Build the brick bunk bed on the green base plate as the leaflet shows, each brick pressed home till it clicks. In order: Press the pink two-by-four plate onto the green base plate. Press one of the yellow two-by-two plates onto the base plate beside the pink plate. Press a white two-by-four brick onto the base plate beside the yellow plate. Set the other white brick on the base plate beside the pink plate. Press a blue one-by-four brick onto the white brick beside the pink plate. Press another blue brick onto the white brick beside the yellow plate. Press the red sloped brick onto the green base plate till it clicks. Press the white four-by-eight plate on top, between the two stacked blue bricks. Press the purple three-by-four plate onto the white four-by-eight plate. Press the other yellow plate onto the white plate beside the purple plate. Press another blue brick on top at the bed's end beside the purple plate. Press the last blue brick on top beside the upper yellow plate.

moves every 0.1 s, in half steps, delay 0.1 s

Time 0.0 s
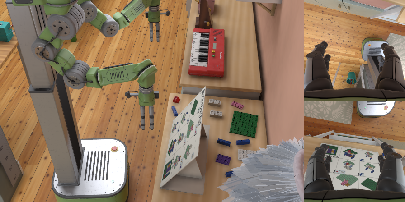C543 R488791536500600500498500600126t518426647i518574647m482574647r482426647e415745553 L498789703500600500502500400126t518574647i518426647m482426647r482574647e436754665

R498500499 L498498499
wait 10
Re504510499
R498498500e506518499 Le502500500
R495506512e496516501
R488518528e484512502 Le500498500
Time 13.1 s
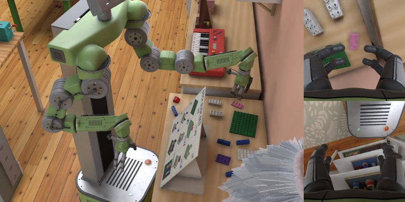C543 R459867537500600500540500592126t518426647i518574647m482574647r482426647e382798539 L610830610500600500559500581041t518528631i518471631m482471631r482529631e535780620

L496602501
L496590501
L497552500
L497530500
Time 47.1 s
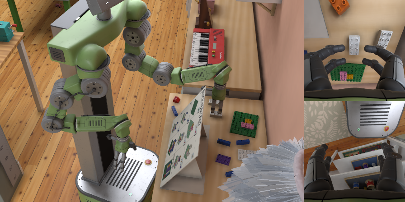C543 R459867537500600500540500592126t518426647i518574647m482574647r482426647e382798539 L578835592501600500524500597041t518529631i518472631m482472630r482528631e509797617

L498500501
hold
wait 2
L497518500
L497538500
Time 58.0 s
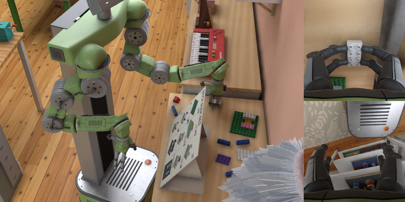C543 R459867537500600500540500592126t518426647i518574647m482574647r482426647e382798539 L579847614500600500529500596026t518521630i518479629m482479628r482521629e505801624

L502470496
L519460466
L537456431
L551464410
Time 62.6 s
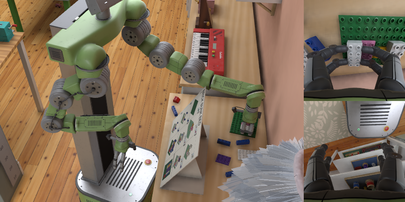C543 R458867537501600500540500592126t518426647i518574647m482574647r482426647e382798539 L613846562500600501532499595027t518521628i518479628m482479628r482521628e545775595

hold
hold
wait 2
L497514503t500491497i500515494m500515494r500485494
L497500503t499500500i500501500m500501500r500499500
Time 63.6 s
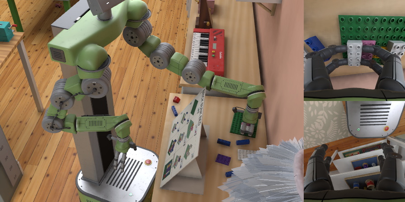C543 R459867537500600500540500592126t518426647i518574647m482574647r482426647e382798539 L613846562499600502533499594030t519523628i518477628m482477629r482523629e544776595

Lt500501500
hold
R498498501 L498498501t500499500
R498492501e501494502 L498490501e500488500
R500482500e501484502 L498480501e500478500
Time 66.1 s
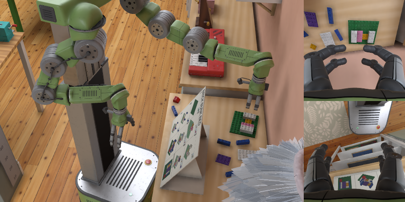C543 R459818537500600500540500592126t518426647i518574647m482574647r482426647e382751539 L612797562499600502533499594037t519526631i518474631m482474630r482526631e544729595

R498458501e503458500 L498456501e500458500
R498458501e503458500 L498458501e500458500
R498460501e501460502 L498458501e500456500
R498458501e501460502 L497456503e500456500
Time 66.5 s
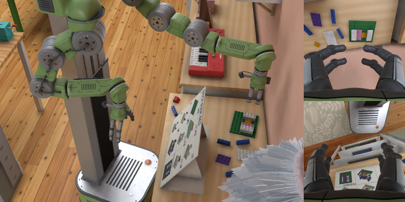C543 R459809537500600500540500592126t518426647i518574647m482574647r482426647e382742539 L613788562499600501533499594037t519526631i518474631m482474630r482526631e544720595

R498460501e503460500 L497458503e500458500
R498466501e503462500 L498466501e502458499
R498476501e503468500 L498474501e502464499
R498484501e501480502 L498482501e500476500
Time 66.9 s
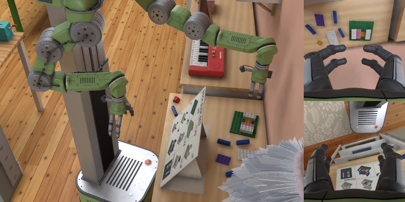C543 R459802537500600500540500592126t518426647i518574647m482574647r482426647e382734539 L613781562499600501533499594037t519526631i518474631m482474630r482526631e544711595

hold
hold
hold
hold
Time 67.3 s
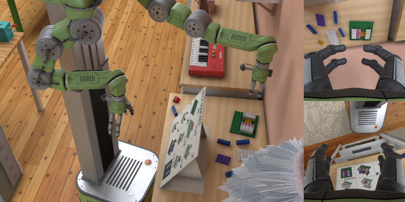C543 R459802537500600500540500592126t518426647i518574647m482574647r482426647e382733539 L613781562499600501533499594037t519526631i518474631m482474630r482526631e544710595

L499488521500490500500t500496500i500503500m500502500r500497500
L504478543500478500500t500494500i500505500m500505500r500495500
L507472566499460498500
L509468581499446498500t500499500i500501500m500502500r500499500
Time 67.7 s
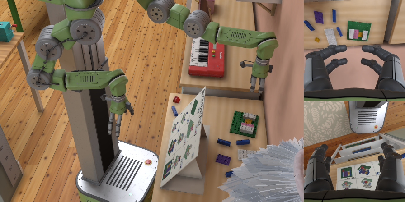C543 R459802537500600500540500592126t518426647i518574647m482574647r482426647e382733539 L614777573500600501511499599027t519521631i518478631m482478630r482522631e543714600

L510470582500442500500t500498498i500507497m500506498r500493497
L512472578501440502500t500501500i500501500m500502500r500499500
L509474575501440502500t500499499i500505499m500505499r500495499
L511476574500440500500t500494498i500511496m500511496r500489496
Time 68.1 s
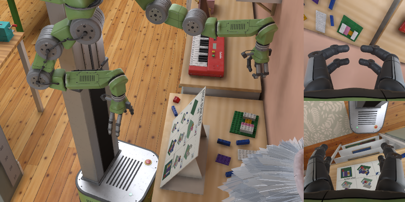C543 R459802537500600500540500592126t518426647i518574647m482574647r482426647e382733539 L617771590499600500465499594023t519521630i518482630m482481629r482519630e543716609

L510478576500440500500t500500501i500499501m500499501r500501501
L509478581500442500500
L509480581502448499500
L509482575502456499500
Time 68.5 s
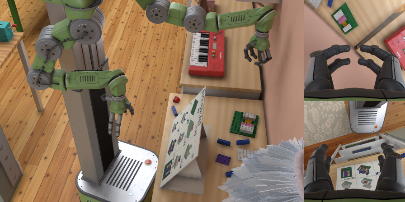C543 R459802537500600500540500592126t518426647i518574647m482574647r482426647e382733539 L619767607500600500430500571024t519521631i518481630m482481630r482519630e544717617

L507488556500472500500
L503492536500488500500
L501496517
hold
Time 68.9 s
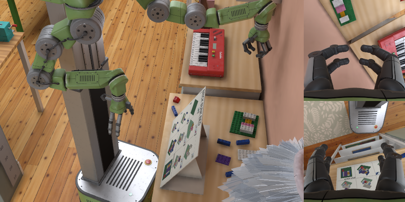C543 R459802537500600500540500592126t518426647i518574647m482574647r482426647e382733539 L620765614500600500424500564025t519521631i518480631m482480630r482520631e545716621

hold
hold
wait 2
L497498500
L496498498
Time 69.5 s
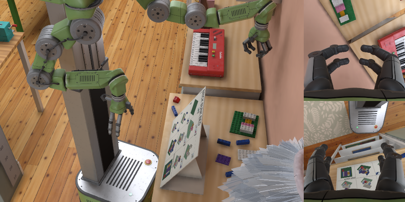C543 R459802537500600500540500592126t518426647i518574647m482574647r482426647e382733539 L620765614500600500424500565025t519521631i518480631m482480630r482520631e545716621

hold
hold
hold
B499501498
B497503492
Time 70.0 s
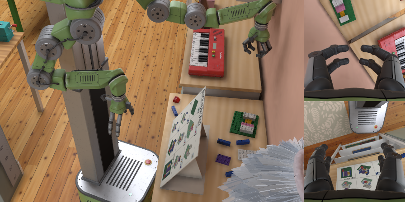C543 R458802537500600500540500591126t518426647i518574647m482574647r482426647e382733539 L620765613500600500424500565025t519521631i518480631m482480630r482520631e545716621

B493506482
B489510473
B485514464
B482517456
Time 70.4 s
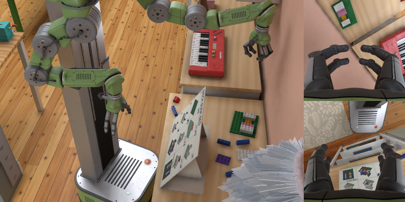C543 R450802542500600500549500587126t518426647i518574647m482574647r482426647e375733549 L619765602500600500430500572025t519521631i518480631m482480630r482520631e544716619

B480520448
B477523441
B475525435
B473527430
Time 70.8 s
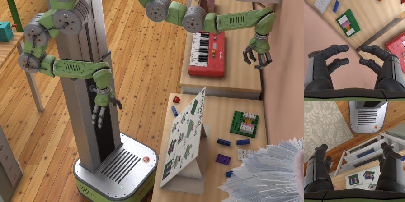C543 R438802553500600500562500578126t518426647i518574647m482574647r482426647e364733575 L614765585500600500443500582025t519521631i518480631m482480630r482520631e543716613

B472529426
B471530423
B470531421
B469531420
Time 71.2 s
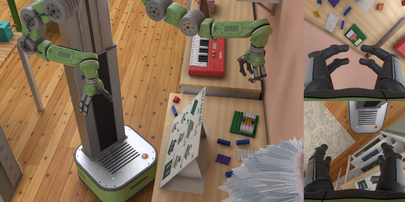C543 R422802574500600500580500559126t518426647i518574647m482574647r482426647e357733610 L600765560500600500466500594025t519521631i518480631m482480630r482520631e539716605

B469531420
B470531421
B471531423
B472529427
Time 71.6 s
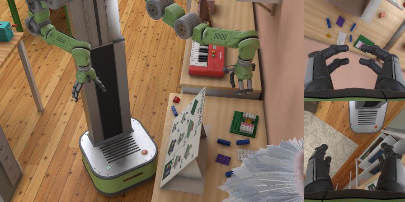C543 R413802597500600500592500538126t518426647i518574647m482574647r482426647e358733647 L582765540500600500490500599025t519521631i518480631m482480630r482520631e534716599

B474526432
B476524437
B478522443
B480519450
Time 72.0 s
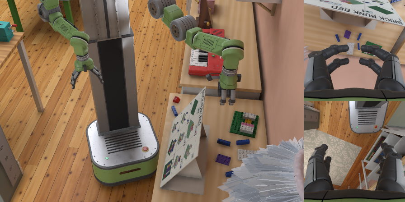C543 R410802616500600500598500521126t518426647i518574647m482574647r482426647e366733677 L565765528500600500509500600025t519521631i518480631m482480630r482520631e529716594

B483516458
B486513466
B490509475
B494506484
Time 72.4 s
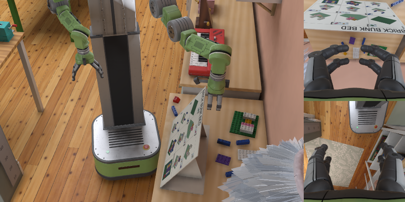C543 R410802625500600500599500512126t518426647i518574647m482574647r482426647e372733692 L557765524500600500517500598025t519521631i518480631m482480630r482520631e525716593

B498503493
hold
hold
hold
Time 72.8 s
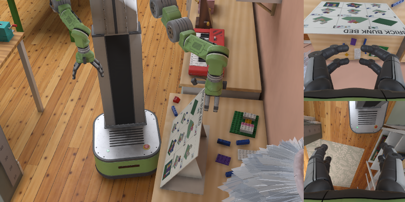C543 R410802626500600500599500511126t518426647i518574647m482574647r482426647e373733694 L556766523500600500519500598025t519521631i518480631m482480630r482520631e525716592

L499496504
hold
hold
hold
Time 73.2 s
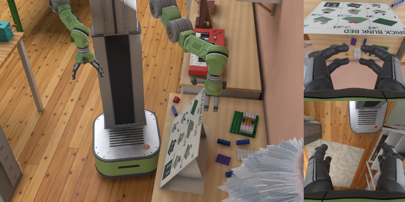C543 R409802626500600500599500511126t518426647i518574647m482574647r482426647e373733694 L556765523500600500519500598025t519521631i518480631m482480630r482520631e525716593

hold
L520488509500498500500
L543472517500494500500
L567458527500488500500
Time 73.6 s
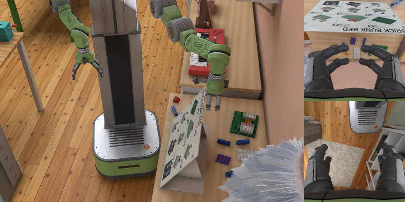C543 R409802626500600500599500510126t518426647i518574647m482574647r482426647e373733694 L562762525500600500515500599025t519521631i518480631m482480630r482520631e528715593

L587452534500484500500
L597450537500482500500
L600452538500480500500
L598456539500480498500
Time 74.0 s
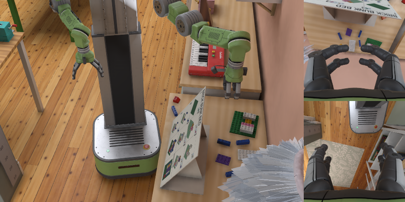C543 R410802626500600500599500510126t518426647i518574647m482574647r482426647e373733694 L581752532499600500503500600025t519521631i518480631m482480630r482520631e539706594

L595460537500482498500
L591462534500484498500
L580468531500488500500
L557478525500492498500
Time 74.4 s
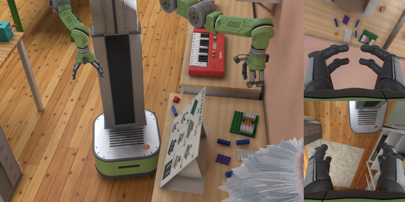C543 R410802626500600500599500510126t518426647i518574647m482574647r482426647e373733694 L603744540499600500490500600025t519521631i518480631m482480630r482520631e551696596

L535486516500496498500
L515492508
hold
hold
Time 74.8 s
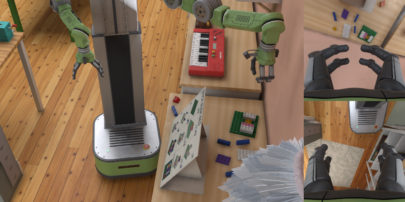C543 R410802626500600500599500510126t518426647i518574647m482574647r482426647e373733694 L606743541500600500489500599025t519521631i518480631m482480630r482520631e554692596

hold
hold
R498502502 L498500502
R498506502e500506500 L498504502e500504500
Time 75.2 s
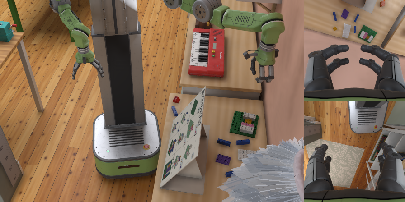C543 R410802626500600500599500510126t518426647i518574647m482574647r482426647e373733694 L606744541500600500489500599025t519521631i518480631m482480630r482520631e554693596

R498512502e500514500 L496510503e500510500
R498520500e500522500 L496518503e498518500
R498526500e502528500 L496524503e500526500
R498532502e500534500 L496530503e500534500
